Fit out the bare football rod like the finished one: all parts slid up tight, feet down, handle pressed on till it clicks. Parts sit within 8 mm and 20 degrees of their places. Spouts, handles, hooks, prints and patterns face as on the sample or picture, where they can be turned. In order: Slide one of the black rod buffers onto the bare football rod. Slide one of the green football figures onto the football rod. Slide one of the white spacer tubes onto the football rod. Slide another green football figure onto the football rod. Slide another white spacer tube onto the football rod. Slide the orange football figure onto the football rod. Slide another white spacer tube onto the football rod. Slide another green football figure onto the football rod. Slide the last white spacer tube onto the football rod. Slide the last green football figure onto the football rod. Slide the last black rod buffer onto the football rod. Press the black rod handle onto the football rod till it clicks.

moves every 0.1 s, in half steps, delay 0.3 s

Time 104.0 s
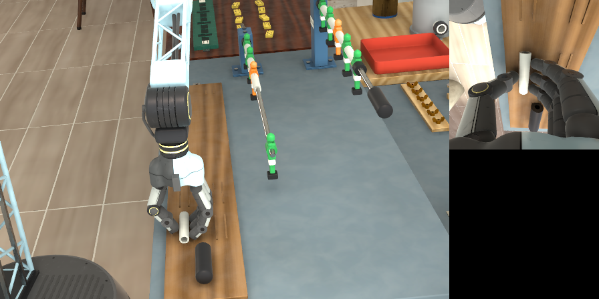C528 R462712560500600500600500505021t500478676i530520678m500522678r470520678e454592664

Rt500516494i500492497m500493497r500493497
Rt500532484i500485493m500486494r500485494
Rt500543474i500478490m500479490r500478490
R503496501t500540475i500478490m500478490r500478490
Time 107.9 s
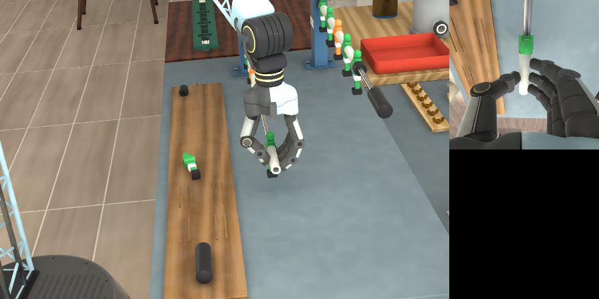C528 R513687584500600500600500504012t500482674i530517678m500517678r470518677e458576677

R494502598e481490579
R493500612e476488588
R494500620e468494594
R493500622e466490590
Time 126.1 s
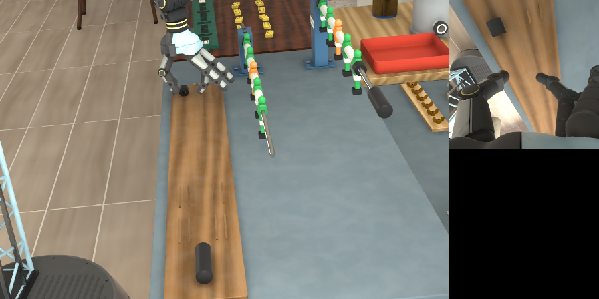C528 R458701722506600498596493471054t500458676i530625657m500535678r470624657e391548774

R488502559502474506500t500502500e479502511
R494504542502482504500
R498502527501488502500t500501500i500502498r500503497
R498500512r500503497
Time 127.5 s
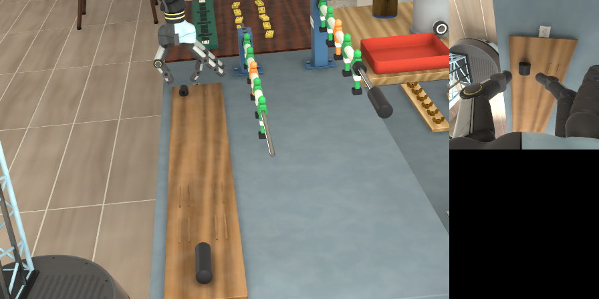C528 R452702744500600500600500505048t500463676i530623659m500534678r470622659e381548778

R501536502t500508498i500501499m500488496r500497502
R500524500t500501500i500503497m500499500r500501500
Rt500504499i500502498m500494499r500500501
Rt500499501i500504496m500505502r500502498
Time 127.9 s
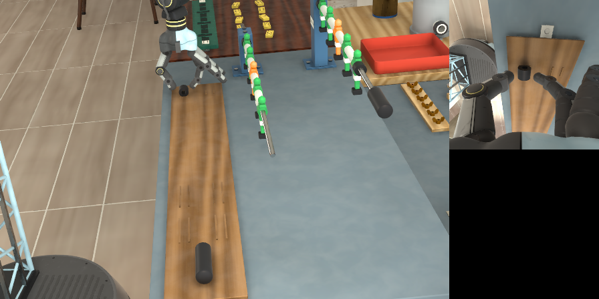C528 R453708744500600499600500505039t500467676i530622659m500530678r470624657e382553778

hold
hold
R500502500t500501500i500503497m500498500
Rt500505500m500495500
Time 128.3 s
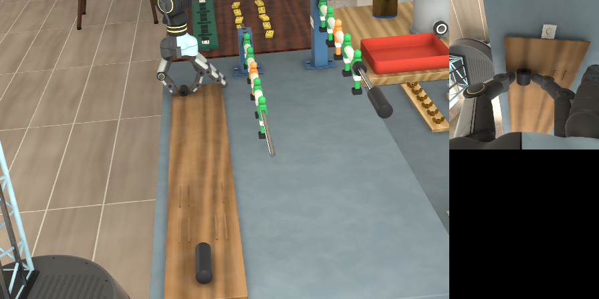C528 R453712745500600500600500505031t500470675i530621660m500525677r470625657e383556777

hold
Rt500505500m500495500
Rt500505500m500495500
Rt500501500m500495500
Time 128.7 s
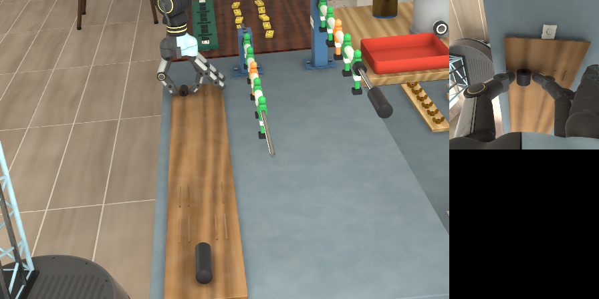C528 R453712745500600500600500505032t500470676i530621661m500526678r470619662e383556777

Rt500515495i500503498m500477491r500503497
Rt500530486i500499501m500455474r500500499
Rt500542476i500495504m500443457r500496503
Ri500492506m500444458r500495504
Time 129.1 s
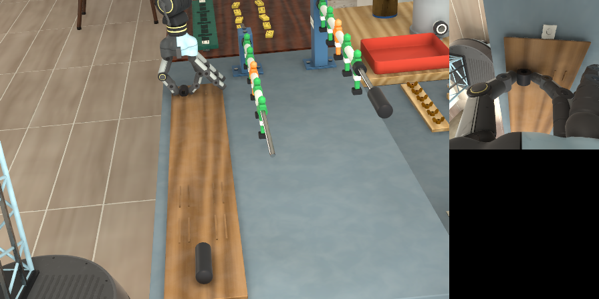C528 R453712745500600500600500505024t500474676i530620661m500522679r470619662e383556777

R500494496t500541477i500492506m500442458r500496503
R498484490i500492506r500497502
R498468475i500492505
R497454456i500492505r500499501e506468500
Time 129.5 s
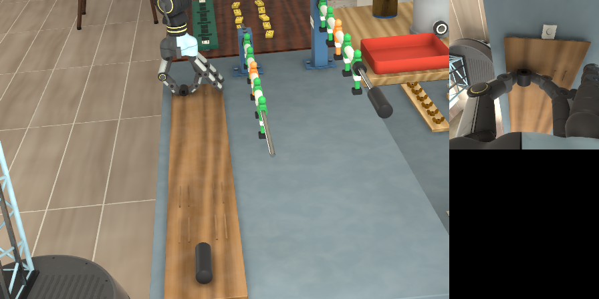C528 R453712745500600500600500505020t500477674i530615665m500520677r470612668e383556777

R495438431i500496503e510458498
R494430409i500495503e517456495
R496430398
R501436389i500500499m500442457e537468484
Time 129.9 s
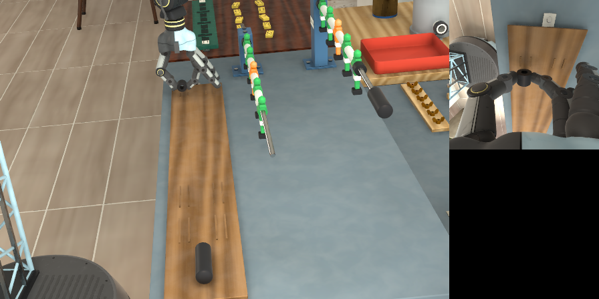C528 R452704738500600500600500505020t500477674i530606671m500520677r470607671e383551777

R510448385501500502500i500499500e551488476
R522460382i500498501e565500468
R531472378i500494503e573510463
R539476377e579518456
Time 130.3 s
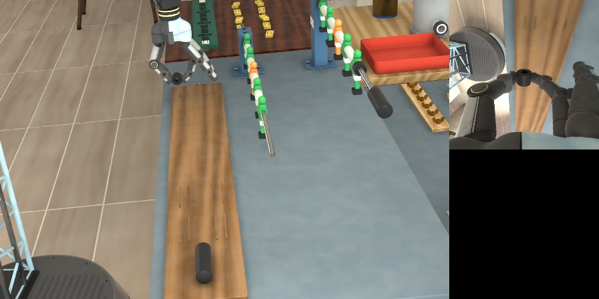C528 R451690716501600500600499505020t500477674i530603673m500520677r470608670e388542775

R539482375e585520449
R541484376i500497501e589518439
R543482376e586518436
R541480376e582522431
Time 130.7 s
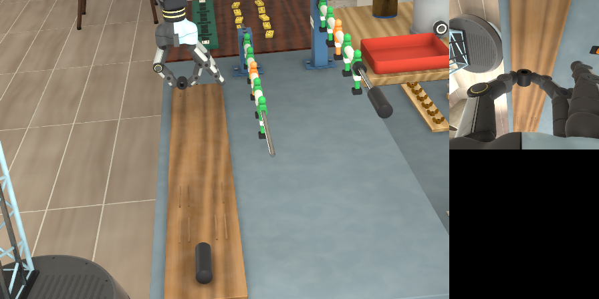C528 R458684690500600500600500505020t500477674i530598675m500520677r470608670e403544767

R539482375e581520425
R539480377e579516419
R541482376e573516420
R541480376e571512411
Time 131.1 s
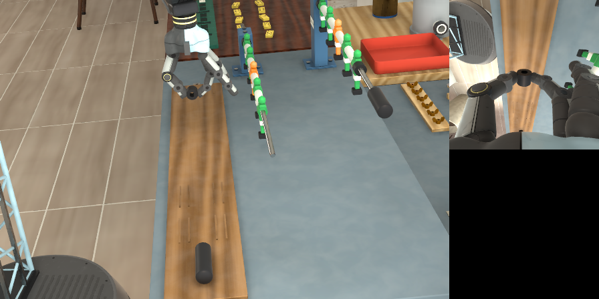C528 R466680663500600500600500505020t500477674i530595676m500520677r470608670e422548753

R541482374e569512406
R541482376e562516405
R539480377e556512405
R539480377e552512398
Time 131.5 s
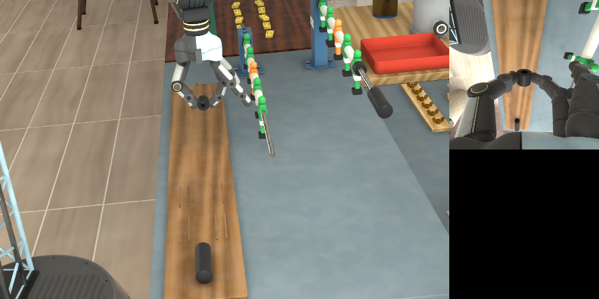C528 R475676637499600500600501505020t500477674i530595676m500520677r470608670e438551735

R539484377e547514396
R544482377e542512393
R547494391e535512398
R556510405e527526404
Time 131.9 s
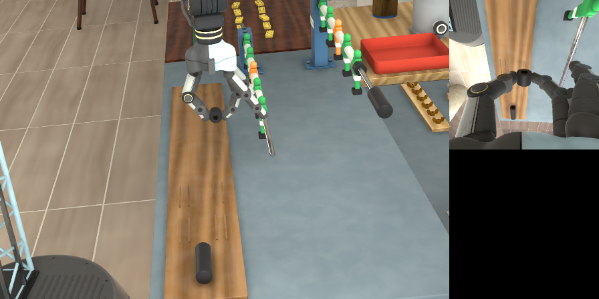C528 R483672610499600500600501505020t500477674i530595676m500520677r470608670e451554713

R571532431e517540417
R579552451e510544426
R580564473e506546437
R574562484498500496500e502546447
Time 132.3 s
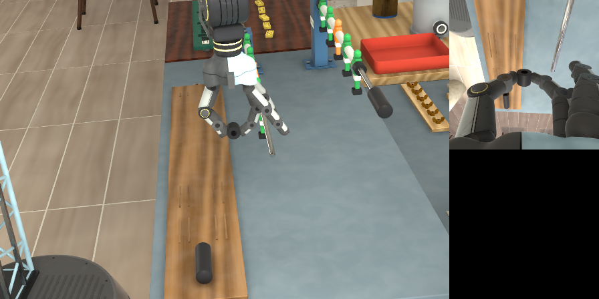C528 R494672588499600500600501505020t500477674i530595676m500520677r470608670e458558691

R556546494e498538464
R533530497
R518514501
hold
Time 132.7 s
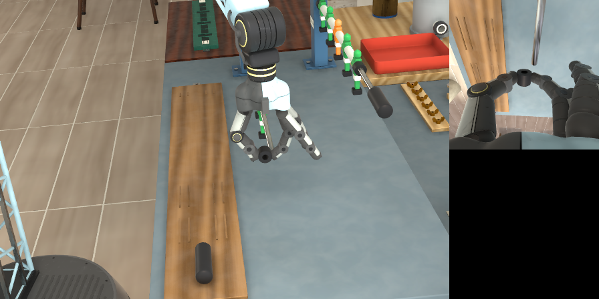C528 R510685582499600500600501505020t500477674i530595676m500520677r470608670e460568676

hold
hold
hold
hold
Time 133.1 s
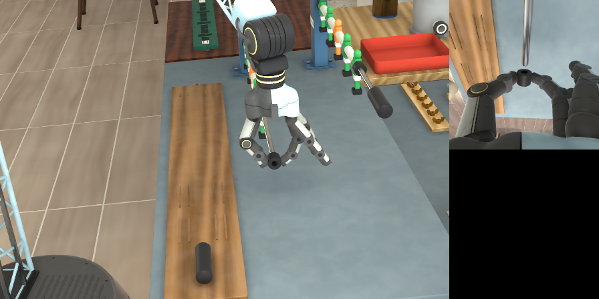C528 R513687581500600500600500505020t500477674i530595676m500520677r470608670e459571672

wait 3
R499500503
R500502506
R499502509
R499502513
R500500520
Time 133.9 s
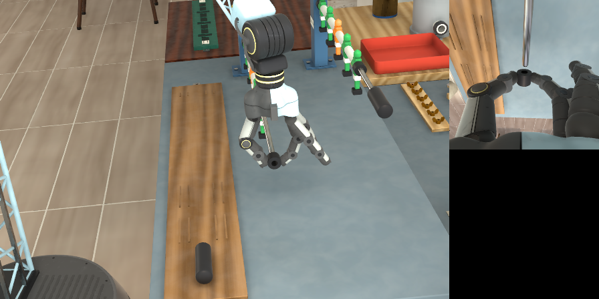C528 R513687582500600500600500505020t500477674i530595676m500520677r470608670e459571673

R501500528
R499500533e497498529
R496500543e495500539
R497500555e493496546
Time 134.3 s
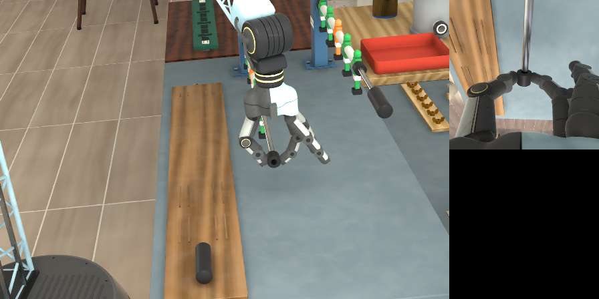C528 R513688585500600500600500505020t500477674i530595676m500520677r470608670e459570675

R496500569t500539479i500499500m500441456e489494557
R495500580e488492564
R495500591e482492575
R494500598e479490578
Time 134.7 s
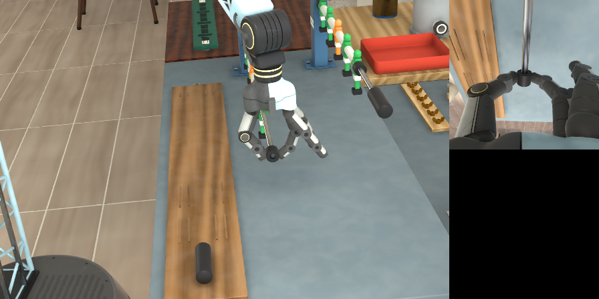C528 R513688592500600499600500505020t500477674i530595676m500520677r470608670e458570682

R494500600e479488574
R494500600e476488573
R494500600e474490572
R492500601e471492571
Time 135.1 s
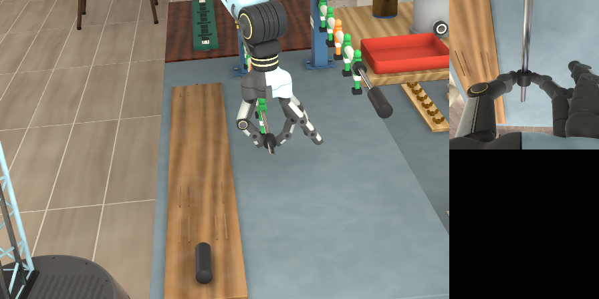C528 R512688608500600499600500505020t500477674i530594676m500520677r470608670e455568697

R494500598e471490566
R494500589e473488559
R496500573e479492543
R495500556e483492533
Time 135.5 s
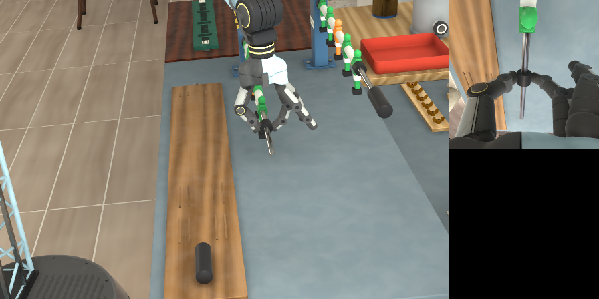C528 R511688627500600499600500505020t500477674i530594676m500520677r470608670e450566711

R498500538e489498520
R499500522e494498511
R498500516
hold
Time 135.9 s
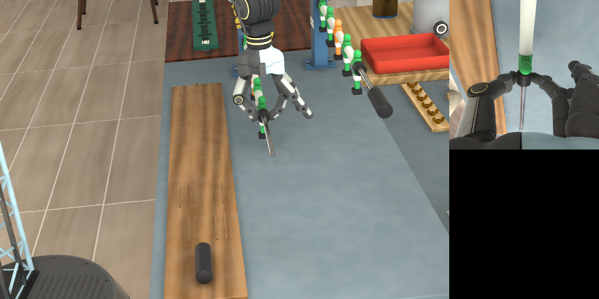C528 R510688640500600499600500505020t500477674i530594676m500520677r470608670e446564721

R499500509
R499500503t500540478m500442458
R499500503
R499500503
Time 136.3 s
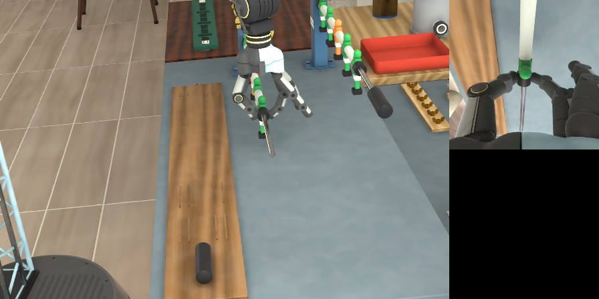C528 R510688642500600499600500505020t500477674i530594676m500520677r470608670e445564722

hold
hold
Rt500534484m500449470r500499500
Rt500510500i500499501m500473491r500495503
Rt500477510i500498501m500517507r500492504
